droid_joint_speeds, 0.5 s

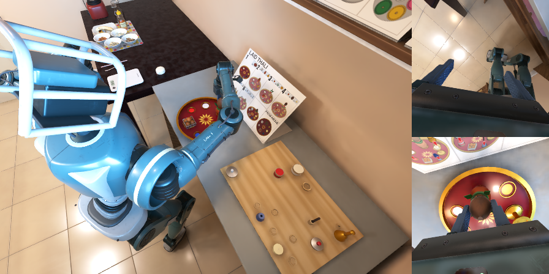R joints 85 13 -84 49 83 -90 68, 611 -119 99, 0 1 -100, -53 -85 -1, 44. L joints 109 91 -79 140 -67 109 -128, 247 329 238, 0 0 -100, 0 -100 0, 110. Torso joints 338. Base. Camera -62 -446 848, 48 31 -82, 52 -85 -1

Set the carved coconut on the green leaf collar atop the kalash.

[0.01, 0.00, -0.06, 0.00, 0.04, 0.03, 0.00, 0.69, -0.01, 0.01, -0.01, 0.01, -0.01, -0.01, 0.00, 0.00, 0.003, 0.000, 0.000, 0.000]
